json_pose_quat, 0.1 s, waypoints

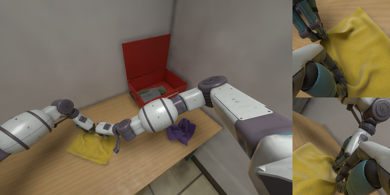R 505 174 873, 26 24 -93, 49 80 35, 0, tips 20 54 151, 30 70 154, 7 62 151. L 582 299 829, 17 23 -96, 32 91 27, 0, tips 22 -51 152, 29 -70 154, 6 -63 152. Base. Head -12 45. Camera 115 -17 1546, 69 -15 -71, -21 -98 0
{"right": {"position": [0.505, 0.174, 0.873], "rotation": [0.094, 0.275, 0.944, 0.155], "gripper": 0.000, "thumb": [0.020, 0.054, 0.151], "index": [0.030, 0.070, 0.154], "middle": [0.007, 0.062, 0.151]}, "left": {"position": [0.582, 0.299, 0.829], "rotation": [0.062, 0.175, 0.974, 0.128], "gripper": 0.000, "thumb": [0.022, -0.051, 0.152], "index": [0.029, -0.070, 0.154], "middle": [0.006, -0.063, 0.152]}, "base": [0.000, 0.000, 0.000], "head": [-0.211, 0.786]}

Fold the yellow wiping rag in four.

{"right": {"position": [0.502, 0.169, 0.873], "rotation": [0.088, 0.275, 0.949, 0.129], "thumb": [0.024, 0.075, 0.142], "index": [0.029, 0.051, 0.146], "middle": [0.006, 0.061, 0.150]}, "left": {"position": [0.579, 0.293, 0.828], "rotation": [0.048, 0.176, 0.978, 0.098], "thumb": [0.024, -0.075, 0.141], "index": [0.029, -0.052, 0.147], "middle": [0.007, -0.059, 0.150]}, "base": [-0.001, 0.000, 0.000]}
